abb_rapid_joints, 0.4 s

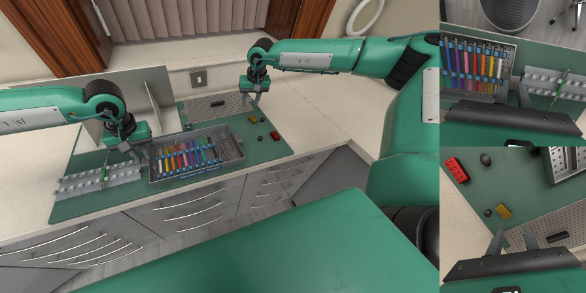R joints 109 52 -113 97 -85 77 -121, 635 -331 92, 12 -3 -99, 27 96 0, 42. L joints 106 37 -104 118 -81 80 -102, 488 119 89, 0 0 -100, 0 100 0, 20. Torso joints 616. Base. Camera 128 -25 501, 60 -20 -77, -31 -95 0
T_ROB_R: MoveAbsJ [109.2,51.9,-112.9,96.9,-85.5,77.3,-121.5], vmax, fine, tool0;
T_ROB_R: g_MoveTo 42.1;
T_ROB_L: MoveAbsJ [105.5,36.8,-104.2,117.5,-81.2,79.9,-101.7], vmax, fine, tool0;
T_ROB_L: g_MoveTo 19.9;
Set_torso [615.7];
Set_base [0.0,0.0,0.0];

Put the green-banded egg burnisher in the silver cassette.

T_ROB_L: MoveAbsJ [106.9,51.3,-107.0,119.5,-83.0,81.8,-114.0], vmax, fine, tool0;
Set_base [0.0,-0.1,0.0];
